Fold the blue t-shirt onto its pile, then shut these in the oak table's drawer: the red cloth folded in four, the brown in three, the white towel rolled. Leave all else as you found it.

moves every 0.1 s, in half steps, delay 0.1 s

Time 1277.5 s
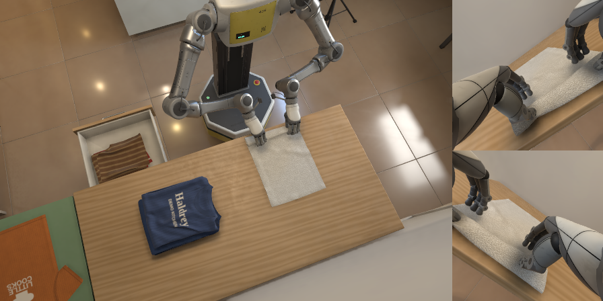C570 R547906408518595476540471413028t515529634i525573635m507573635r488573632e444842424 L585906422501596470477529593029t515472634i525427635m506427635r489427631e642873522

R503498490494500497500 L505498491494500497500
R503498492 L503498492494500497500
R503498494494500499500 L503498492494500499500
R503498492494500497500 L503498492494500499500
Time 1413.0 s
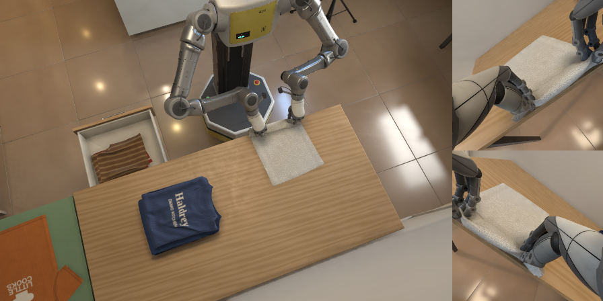C570 R547902420506599510541507409004t516537635i524557636m507558635r488552632e446839422 L588904435489599504476493597000t517460636i525444635m507444636r489448631e647868522

R503494488525500509500t503527490 L503496490525500509500t503472489
R501494488525500509500t503527490 L503498490525500509500t503472489
R503496488525500509500t503527490 L505498491525500509500t504472489
R503498488525502509500t503527490 L505498491527500509500t504472489
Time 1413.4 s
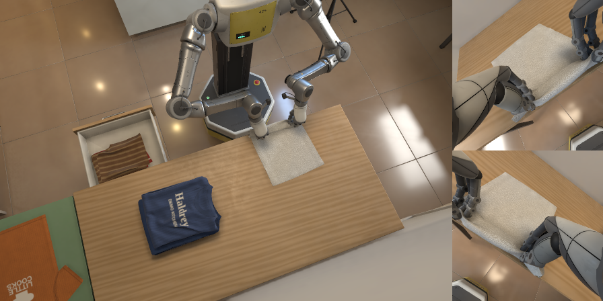C570 R548902417498595531540530413004t516537636i524556635m507558635r488552632e450831417 L588904433482595526477470593000t517460636i525444635m507444636r489448631e648864511

R503496490521500507500t503527490 L503498492523500507500t504472489
R500496496512500503500t503527490 Lt504472489
Rt503527490 L500496500t504472489
Rt503527490 Lt504472489
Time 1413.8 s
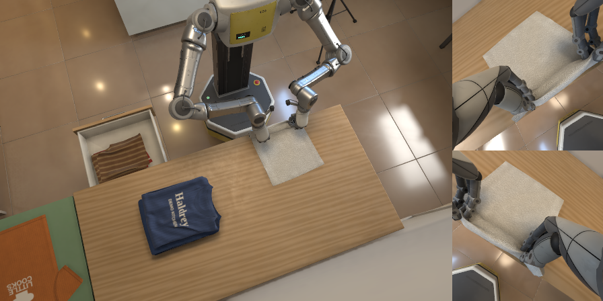C570 R548902416495590543538542418004t516537636i524556635m507557635r488552632e452828416 L589903432478590538479458588000t517460636i525444635m507444636r489448631e647862507

Rt503527490 Lt504472489
Rt503527490 Lt504472489
R500500498504500502500t503527490 L500500500504500502500t504472489
R503498492509500505500t503527490 L503498494510500503500t504472489
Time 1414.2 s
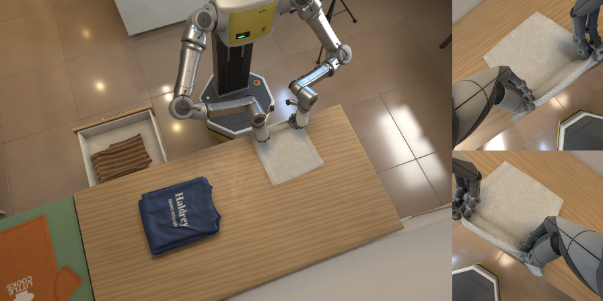C570 R548901416495590543538542417004t516537636i524556635m507557635r488552632e452828416 L589903432478590537479458588000t517460636i525444635m507444636r489448631e647862507

R506498487515500506500t503527490 L506496487515500506500t504472489
R504498484519500506500t503527490 L506496485519500506500t504472489
R504496484519500506500t503527490 L504496484517500506500t504471489
R504496484517500506500t503527490 L504494484517500506500t504471489
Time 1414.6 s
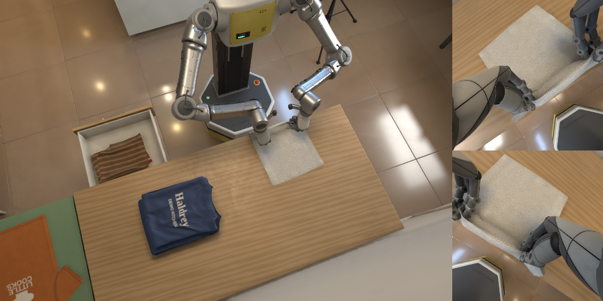C570 R549901414491585553536552423004t516537636i524556635m507557635r488552632e456826414 L590903430474584547481448583000t517460636i525444634m507444635r489448631e646860502

R506496485517500506500t503527490 L506494485517500506500t504471489
R506496485517500506500t503527490 L506496487517500506500t504471489
R506500485517500506500t503527490 L506498487517500506500t504471489
R506504485515500506500t503527490 L506504485517500506500t504471489
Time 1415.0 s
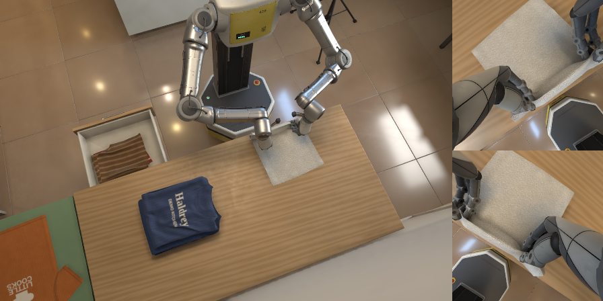C570 R550901411487576564533564431003t516537636i524556635m507557635r488552632e462824413 L591902427470576558483436575000t517461636i525445634m507444635r489448631e644857495

R504508482515500506500t503527490 L506506483518500504500t504471489
R506510483517500506500t503527490e543500497 L506506485516500504500t504471489m499507497
R504510484517500506500t503527490 L506506485515500506500t504471489
R504508484515500506500t503527490 L508508485515500506500t504471489
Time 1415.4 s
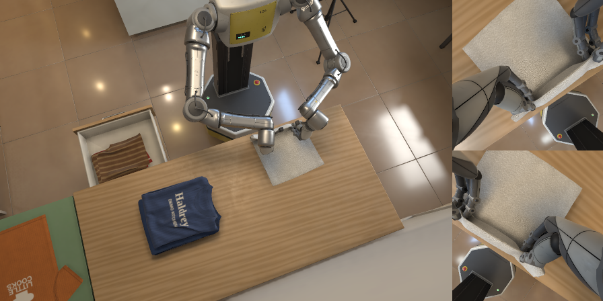C570 R551902407484566574530574440003t516537636i524556635m507557635r488552632e469824412 L592903423467566568487426566000t516461636i525445634m507444635r489448631e640854488

R506508487513500506500t503527490 L506508487514500504500t504471489
R503508490507500505500t503527490 L503508490510500503500t504471489
R503508492504500502500t503527490 L503506492506500501500t504471489
R503510494504500500500t503527490 L501508494504500500500t504471489
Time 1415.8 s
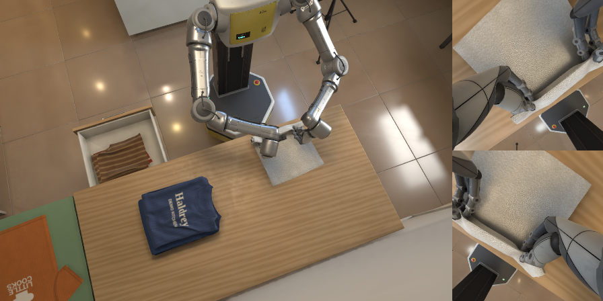C570 R552904404482557580527581448003t516537636i524556635m507557635r488552631e476826412 L593905420465557574490419557000t516461636i525445634m507444635r489448631e636852483

R500508496504500500500t503527490 L501506494t504471489
R500504498t503527490 Lt504471489
R500500500t503527490 L500500502t504471489
Rt503527490 Lt504471489
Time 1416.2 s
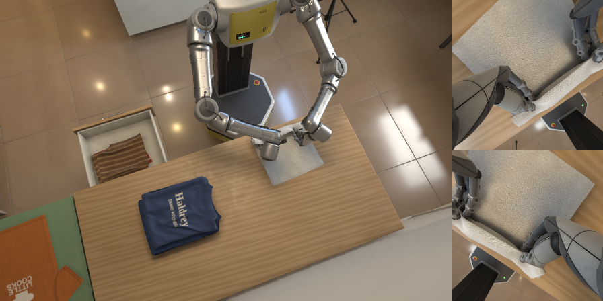C570 R553906402481555582527583451003t516537636i524555635m507557635r488552631e480827413 L594906418465555576490417556000t516461636i525445634m507445635r489448631e634852481

Rt503527490 Lt504471489
Rt503527490 Lt504471489
Rt503527490 Lt504471489
R500498498t503527490 L500500496t504471489
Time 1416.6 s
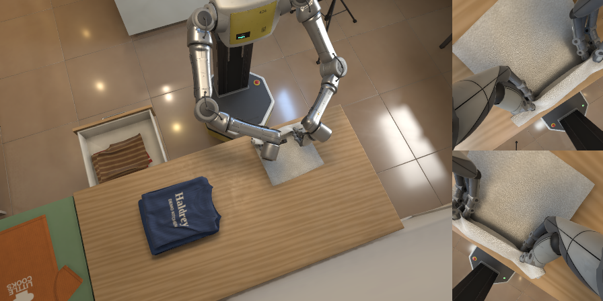C570 R553906402481555581527583450003t516537636i524556635m507557635r488552631e480827413 L594906419465555575490418556000t516461636i525445634m507445635r489448631e634852481

R503500492t503527490 L503502490t504471489
R503502490t503527490 L503502488t504471489
R501502490t503527490 L503502488t504471489
R501498494490500497500t503523492i499492496m499495498r500502500 L503498494490500497500t503476491i498506498m500504498r500498500
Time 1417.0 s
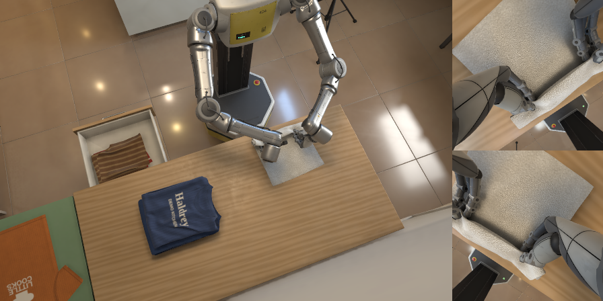C570 R554907401481555581527583450003t516537636i524555635m507557635r488552631e481828413 L594907416465555576490417556000t516461636i525445634m507445635r489448631e633851479

R500494500481500494500t501512496i500500499m500501500r500507500 L502494500479500491500t501488495i499499499m500498499r500493500
R498492504475500493500t500503498i500507500m500505500r500511500 L499492506473500491500t500499498i500493501m500493500r500492500
R498494504475500491500t500500499i500507500m500506500r500510500 L497494506473500491500t500501498i500493501m500493500r500492500
R500494504477500491500i500506500m500505500 L498494504473500491500t500503499i500494501m500494501r500493500
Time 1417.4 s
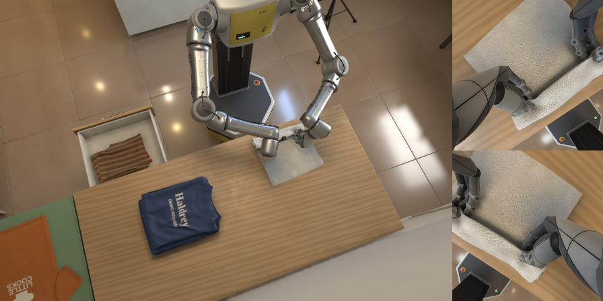C570 R554906399484567572530573439007t516538635i525560635m507561635r488560631e476826412 L595907415468568566486428568004t517460635i525440635m507440635r489442631e637853483

R500496502475500491500t500500499m500502500r500502500 L500496502473500491500t500501499i500498500m500498500r500497500
R500496504475500491500t500497499i500504500m500503500r500503500 L500496504475500493500t499504500i500497500m500497500r500495500
R497496506475500491500t499496500m500503500r500504500e472496501 L500494504475498493500t499504500i500497500m500497500r500495500
R498496504475500489500m500502500 L497496506475500491500
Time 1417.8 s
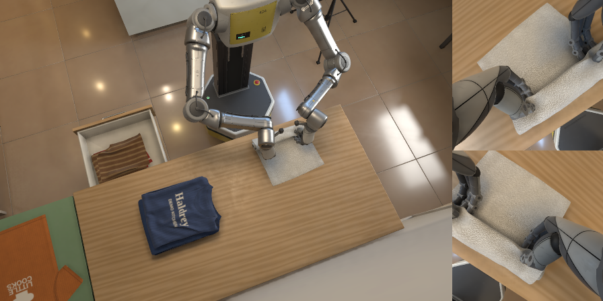C570 R554906399488581558535558426014t516536634i525566635m507566635r488565631e468825412 L595906415473582550481444581012t516464634i525435635m507435635r489436631e641856491

R498496504475500489500t500499501 L498496504475500491500e513508526
R498496504475500491500 L498498504475500491500
R499496506475500491500t500499500i500501500m500501500r500501500 L498498504475500493500t500501500i500499500m500499500r500499500
R499498506477500491500t499496500i500505500m500505500r500505500 L500498504477500493500t499504500i500496500m500495500r500496500
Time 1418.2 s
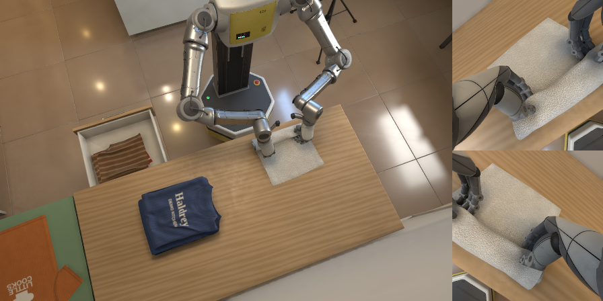C570 R554906399495591541538540417017t516534635i525567635m507567635r488568631e461826413 L595906414480592533478463590017t516466634i525433636m507433635r489432631e644858497

R500498504479500491500t499494500i500506500m500506500r500506500 L500496504481500494500t499506500i500493500m500493500r500493500
R498498504479500491500m500505500 L498496504481500494500
R497498506479500493500 L498498504481500494500r500497500
R497500506481500494500 L499498506483500494500
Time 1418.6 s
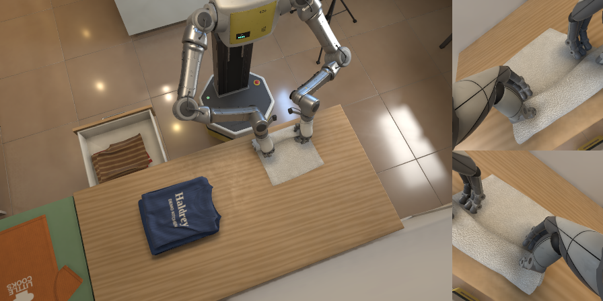C570 R554906398501597525540523411029t515528635i525573635m507573635r488574631e457830416 L595906414484597518476479595029t515472634i525426636m507426635r489426631e645861503

R500498504481500492500 L499498506483500494500
R498500504487500494500 L500500504488500497500
hold
hold
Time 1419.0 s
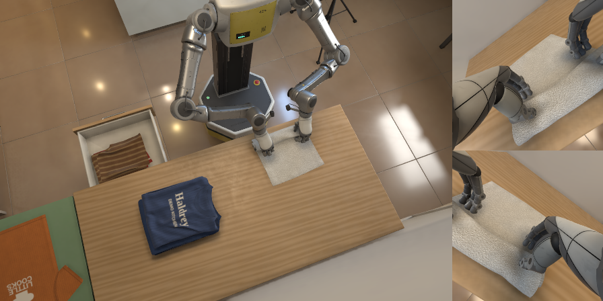C570 R554906399505599513541510409029t515528635i525573635m507574635r488574631e454834418 L595906414488599508476489596030t515472634i525426636m507426636r489425631e646864508

hold
R500498502
L498496502t500501500r500499500
L498490502498500498500t500502500i500499500m500499500
L500480500
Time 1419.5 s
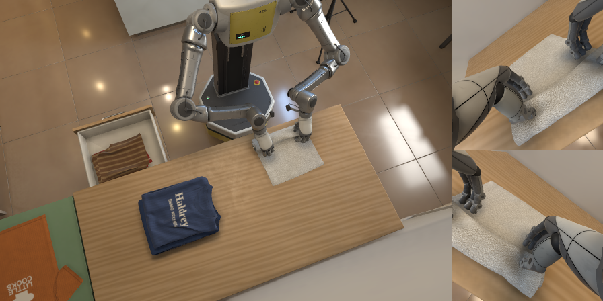C570 R554906399505599514541511409029t515528635i525573635m507574635r488574631e453834418 L595906414488599508476489596030t515472634i525426636m507426636r489425631e646864508

L500476500498500500500
L500476500498500500500
L500476502498500500500
L500476502496500500500i500499500m500499500r500499500
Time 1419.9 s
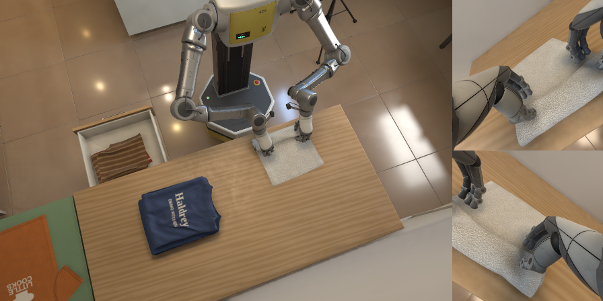C570 R554906399505599514541511409029t515528635i525573635m507574635r488574631e453834418 L595902414488599507476491597033t515474634i525425636m507425636r489424631e646863507

L494482513489500495500t499503500i500496500m500496500r500496500
L487492529479500489500e500518532
L481500538473498489500i500498500e497526544
Re504494497 L481500540471498489500
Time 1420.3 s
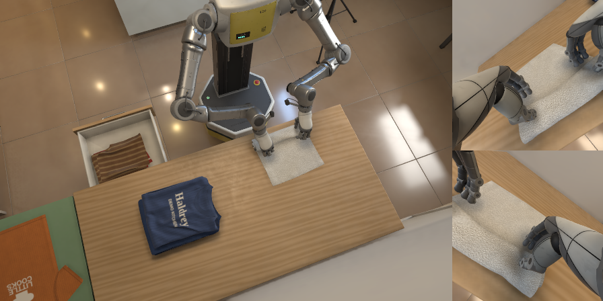C570 R554906398505599514541511409029t515528635i525573635m507574635r488574631e453834418 L594898416493600498475500597038t514476634i525422636m507422636r489421631e647864511

L483502540473500489500
L483504540473500489500
L483504540471498487500
L481502538471498487500
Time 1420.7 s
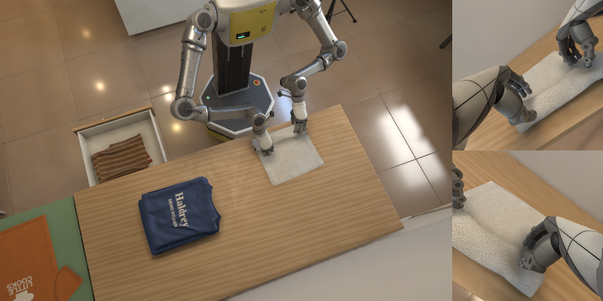C570 R554906399505599514541511409029t515528635i525573635m507574635r488574631e454834418 L591898424501597477475522594039t514477634i525422636m507421636r489421631e645871522

L481502538473500489500
L481504538473500489500e488518549
L487504527481500492500e492512531
hold
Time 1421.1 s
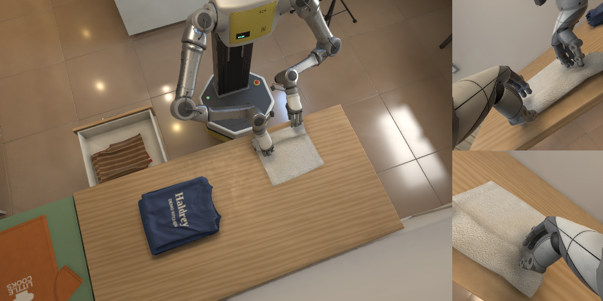C570 R554906399505599514541511409029t515528635i525573635m507574635r488574631e454834418 L588898431511590458478544587039t514477634i525422636m507421636r489420631e641876534

L498500502
hold
hold
Lt501494500i501491500m500497501
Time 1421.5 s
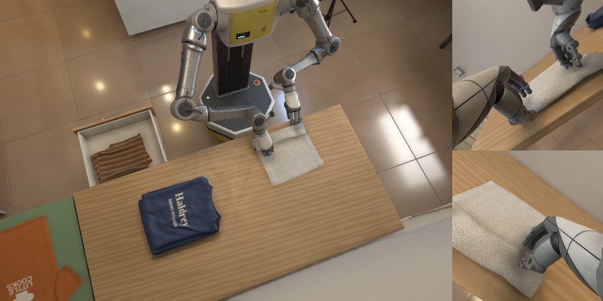C570 R554906398505599514541511409029t515528635i525573635m507574635r488574631e454834418 L587899432512588455478547586039t514477634i525422636m507421636r489421631e641877536

Lt505469497i502472498m500483504r500490502
Lt510443487i503446487m499446497r498474501
Lt514431471i503440475m498427481r495441488
Lt511448471i502457476m498439475r493437475
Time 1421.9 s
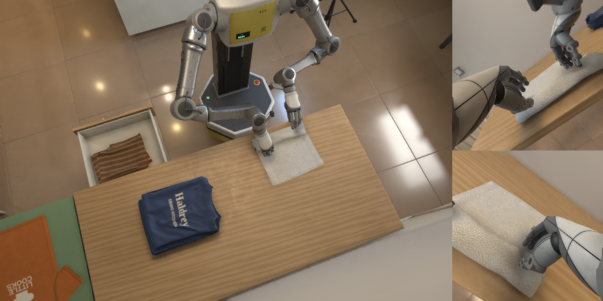C570 R554906399505599514541511409029t515528635i525573635m507574635r488574631e454834418 L587899432512588455478547586039t521438629i527381630m507385639r488403633e641877536

Lt507470478m499471483r495459480
Li500490491m499489490r497485489
Li500494494m500493493r499492492
L500500502t501498497
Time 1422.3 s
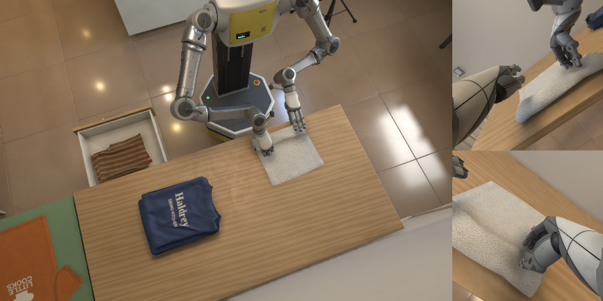C570 R554906399505599514541511409029t515528635i525573635m507574635r488574631e454834418 L587899432512588455478547586037t530397603i529348608m505339615r482350612e641877536

L506510499494500499500
L515522496488500497500t500499499m500499499
L519530494486500496500
L519532494484500496500
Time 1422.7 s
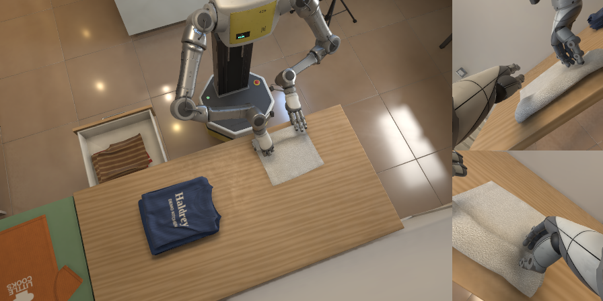C570 R554906399505599514541511409029t515528635i525573635m507574635r488574631e454834418 L589902431513586450479552583039t530396601i529345605m505334610r481344605e641877538

L519532494484500496500
L517532494484500498500e503498510
L511528495490500499500e502498504
L504524498
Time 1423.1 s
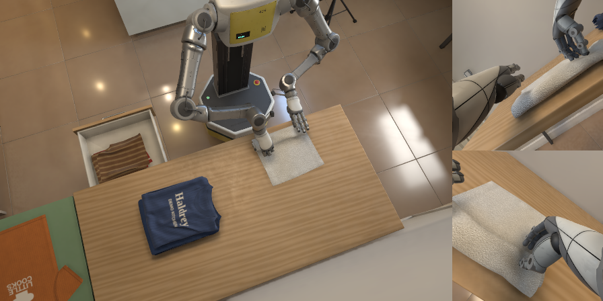C570 R554906399505599514541511409029t515528635i525573635m507574635r488574631e454834418 L594910429515579441480561577039t530395601i529345605m505334610r481344605e641877542

L502522502
L500522502
L498522502
L498520502
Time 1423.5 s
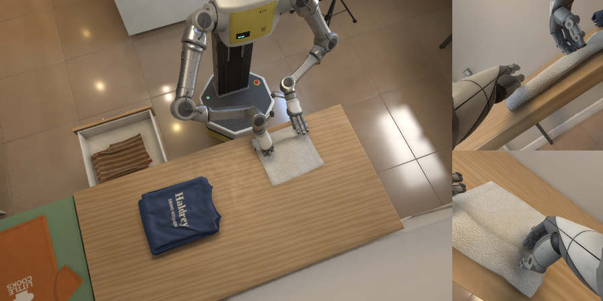C570 R554906399505599514541511409029t515528635i525573635m507574635r488574631e454834418 L594914429515579441480561576039t530395601i529345605m505334610r481344605e640878543

R500490502t500499500i500501500m500501500r500501500 L500514502
R500480500
R500474500502500500500
R500472502
